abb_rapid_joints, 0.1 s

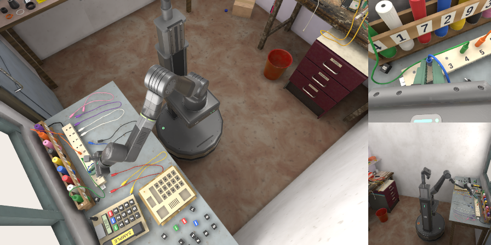R joints 72 43 79 -55 32 78, 149 -697 64, -23 -67 -71, -95 32 1, 10. Torso joints 281. Base. Camera 617 -469 1155, -34 23 -91, 60 80 -2
MoveAbsJ [71.7,42.9,79.0,-54.7,31.9,78.2], vmax, fine, tool0;
g_MoveTo 10.2;
Set_torso [281.5];
Set_base [0.0,0.0,0.0];

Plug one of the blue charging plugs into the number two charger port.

g_MoveTo 0.0;
